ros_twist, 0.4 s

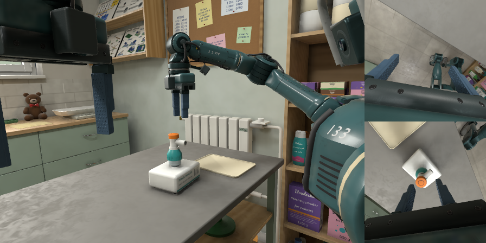R 510 -134 235, 1 1 -100, -80 61 0, 46. L 408 363 284, 0 0 -100, 0 -100 0, 110. Base. Camera 197 522 334, 42 -89 -17, -91 -42 -4

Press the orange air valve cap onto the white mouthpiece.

right_twist: {linear: {x: -0.076, y: -0.018, z: 0.041}, angular: {x: 0.00, y: 0.00, z: 0.00}}
right_gripper: {position: 0.046}
left_twist: {linear: {x: 0.000, y: 0.000, z: 0.000}, angular: {x: 0.00, y: 0.00, z: 0.00}}
left_gripper: {position: 0.110}
cmd_vel: {linear: {x: 0.000, y: 0.000}, angular: {z: 0.000}}
